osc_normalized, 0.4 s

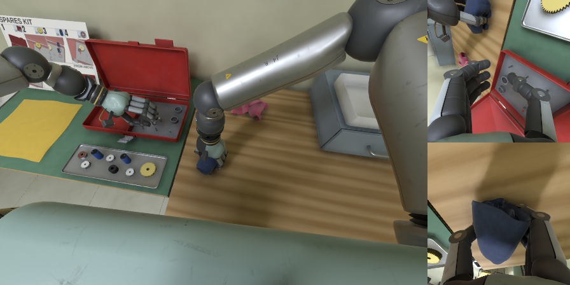R 395 52 21, 0 1 -100, -24 -97 -1, 26, tips 0 -23 146, 23 20 147, 0 21 147, -23 21 147. L 474 277 125, 10 -69 -72, -12 71 -69, 31, tips 0 25 145, 23 -23 146, 0 -23 147, -23 -23 147. Base. Camera 123 10 585, 52 6 -85, 11 -99 0

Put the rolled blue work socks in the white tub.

[0.032, -0.082, 0.505, 0.002, -0.003, -0.056, 0.64, 0.000, 0.000, 0.000, 0.000, 0.000, 0.000, 0.000, 0.000, 0.000, 0.000, 0.000, 0.000, -0.003, 0.000, 0.002, 0.000, 0.000, 0.000, 0.52, 0.000, 0.000, 0.000, 0.000, 0.000, 0.000, 0.000, 0.000, 0.000, 0.000, 0.000, 0.000, 0.000, 0.000, 0.000]
